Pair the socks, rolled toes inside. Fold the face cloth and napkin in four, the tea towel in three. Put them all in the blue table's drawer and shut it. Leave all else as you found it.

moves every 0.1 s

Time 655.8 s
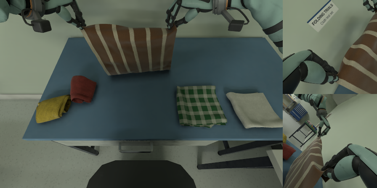C559 R522554345452587514417450523000t510535604i518538604m503542606e608557287 L455553344515594530460534415000t515464605i518456606m504465602e378527270 E500548

R501506490499498499500 L500506490498501501500
R501510487499498499500 L501509488497501502500
R501511486500498498500 L501511486497501502500
R501511485499498498500 L500512486497501502500
R501512485499498498500 L500512486496501502500
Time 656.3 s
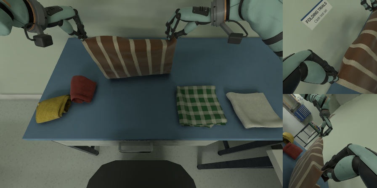C559 R522560339454588511414453521000t510535604i518538604m503542606e611559284 L455559338513596526457528414000t515464605i518456606m504465602e376528268 E500548

R500512485500498498500 L501512485496502502500
R500512485499498498500 L501512485497502502500
R501512485499497498500 L500512486497501502500
R501512485499497498500 L500512486496501502500
R501512485499498497500 L501512485496501502500
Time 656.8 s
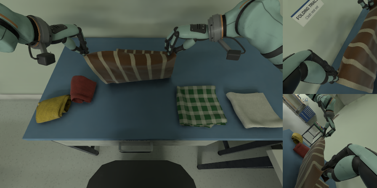C559 R523568331457590508412456518000t510535604i518538604m502542606e614562280 L456566330510598519454521414000t515464605i518456606m504465602e375528266 E500548

R501512485500498497500 L501512485496501502500
R501512485500497498500 L500512485496501502500
R501511485499498498500 L500512485496501502500
R501511485499498498500 L500511485496501502500
R501511485500498498500 L501511484497502502500
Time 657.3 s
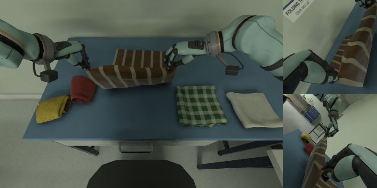C559 R523574324460591506410460515000t510536604i518538604m502542606e616564276 L456573323507599512452514413000t515464605i518456606m504465602e375529265 E500548

R501511485500498498500 L501511484497502502500
R501511485499497497500 L500511484496501502500
R501511485499497497500 L500512485496501503500
R501512486500498498500 L501512486496501503500
R501512486500497498500 L501512486495500503500
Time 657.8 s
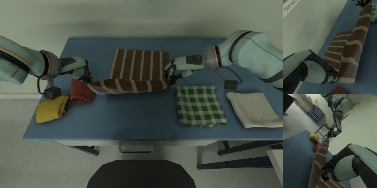C559 R523582315464593504408464511000t510536604i518538604m502543606e619566272 L456581314502600505449505414000t515464605i518456606m504465602e374531265 E500548

R501513487499497497500 L501513487494500503500
R501514488499497497500 L501514488493500504500e504501509
R501514489500497497500 L500514490491499505500e508501513
R501513490500497497500 L501513492491498506500e508506516
R501510492500497498500 L501510494493498505500e508504514
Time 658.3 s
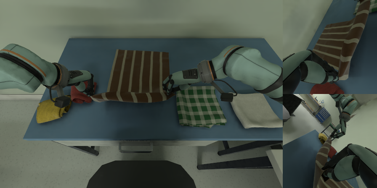C559 R523591309468595502405468506000t510536604i518538604m502543606e619569270 L457590308494599490451489414000t515464605i518456606m504465602e377533270 E500548

R501506496500498499500 L500506496495498503500e506502509
R501502498 L500502498497499502500m500505497e504502506
L499500498
hold
hold
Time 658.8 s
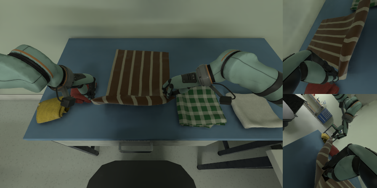C559 R524593308469595501405469504000t510536604i518538604m502543606e619570269 L457592307492599485453483414000t515464605i518456606m504465602e378533273 E500548

hold
hold
R501501499500499500500 L500502501499499501500
R501505500 L500505502497499502500
R502509501 L501509504495498503500
R502511502500499500500 L502513507493497504500
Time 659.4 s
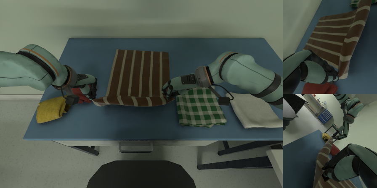C559 R524596308469595501405469503000t510536604i518538604m502543606e619572269 L457595308489597480455477414000t515464605i518456606m504465602e380535276 E500548

R503513503500498499500 L502514509492497504500
R503514504 L502514510492497504500
R503513504500499500500 L502514511492497504500
R503511505500498500500 L502513512493497504500
R503510507 L503512514493497504500
